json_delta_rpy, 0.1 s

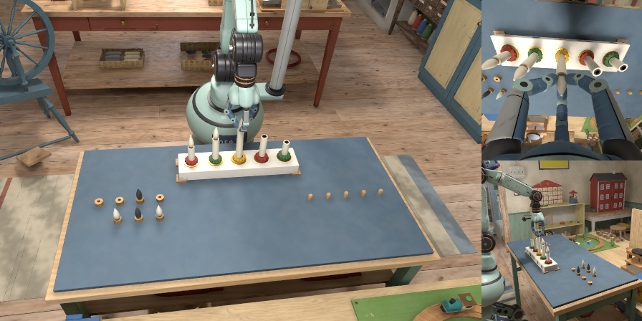R 301 -13 200, 1 0 -100, 46 89 0, 13, tips 0 -15 146, 12 7 146, -12 7 147. Base. Camera 1191 -202 913, -71 16 -69, 16 99 6

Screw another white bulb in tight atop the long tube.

{"arm": {"rotation": {"roll": 0.0, "pitch": 0.0, "yaw": -10.6}, "grip": 0.00}}
